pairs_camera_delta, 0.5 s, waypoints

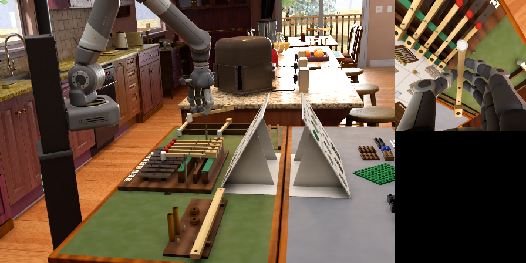R 26 -87 1859, 5 95 32, -47 -26 85, 10, tips 0 -17 176, 30 16 178, 0 16 179, -30 16 178. Base. Camera 627, -6 -96 -27

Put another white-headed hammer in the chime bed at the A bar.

position x=-54 y=+42 z=-105 rotation rx=+1.9 ry=+19.0 rz=+5.4 grip=-10 thumb thumb_x=+0 thumb_y=+6 thumb_z=-2 index index_x=+0 index_y=-3 index_z=-1 middle middle_x=+0 middle_y=-4 middle_z=-2 ring ring_x=+0 ring_y=-2 ring_z=-1 | base forward=+0 left=+0 turn_left=+0.0
